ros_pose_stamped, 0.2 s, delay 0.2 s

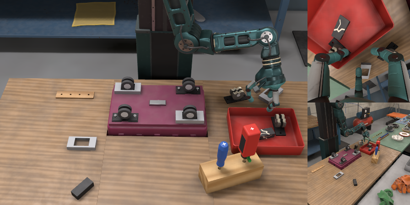R 201 367 92, 0 0 -100, -94 -35 0, 66, tips 0 -38 153, 37 22 153, -36 21 153. Base. Camera 1205 39 1096, -70 -5 -72, -6 100 -1
pose: {position: {x: 0.2005, y: 0.3674, z: 0.0921}, orientation: {x: 0.823, y: -0.569, z: 0.000, w: 0.001}}
gripper: {position: 0.0657}
thumb: {thumb_x: 0.0000, thumb_y: -0.0383, thumb_z: 0.1526}
index: {index_x: 0.0375, index_y: 0.0216, index_z: 0.1526}
middle: {middle_x: -0.0363, middle_y: 0.0209, middle_z: 0.1528}
base: {forward: 0.0000, left: 0.0000, turn_left: 0.000}

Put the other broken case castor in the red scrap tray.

pose: {position: {x: 0.1443, y: 0.3161, z: 0.0929}, orientation: {x: 0.897, y: -0.443, z: -0.003, w: 0.002}}
gripper: {position: 0.0599}
thumb: {thumb_x: 0.0000, thumb_y: -0.0379, thumb_z: 0.1526}
index: {index_x: 0.0335, index_y: 0.0196, index_z: 0.1526}
middle: {middle_x: -0.0333, middle_y: 0.0195, middle_z: 0.1528}
base: {forward: -0.0002, left: 0.0000, turn_left: 0.000}
